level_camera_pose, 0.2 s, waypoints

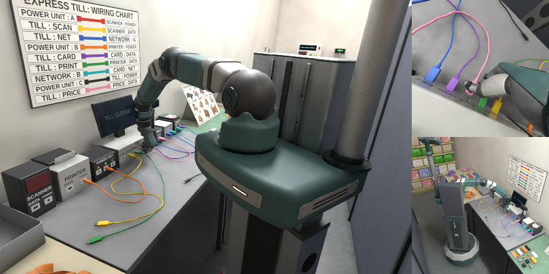R -272 501 1090, -48 82 31, 68 57 -47, 0, tips 49 46 117, 20 45 119, 5 37 70. Base. Camera 1343, 2 36 93, 100 -5 0
R432625522452582531568557453000t500500500i500500500m500500500 B500500500

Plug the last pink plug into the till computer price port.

R431625523453583529569555453000t497501501i500499500
